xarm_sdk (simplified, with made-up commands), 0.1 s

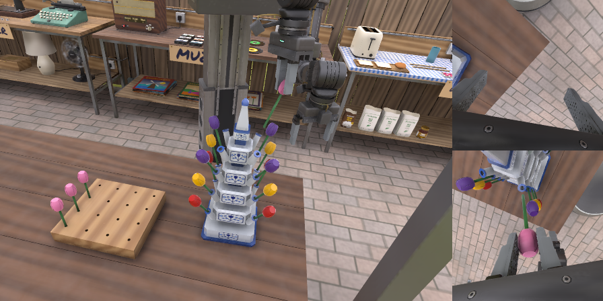R 488 -30 424, 12 -2 -99, -98 -15 -12, 26. L 440 126 222, 0 0 -100, 0 100 0, 110. Camera 1062 -361 691, -76 26 -59, 27 96 7
right.set_servo_cartesian([487.7, -29.8, 423.6, -173.2, -2.0, -81.8])
right.set_gripper_position(198)
left.set_servo_cartesian([440.2, 125.8, 222.1, -180.0, 0.0, -180.0])
left.set_gripper_position(850)

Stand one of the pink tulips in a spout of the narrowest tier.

right.set_servo_cartesian([489.5, -35.9, 414.2, -173.2, -2.1, -81.8])
right.set_gripper_position(153)
left.set_servo_cartesian([440.0, 124.9, 222.4, -180.0, 0.0, -180.0])
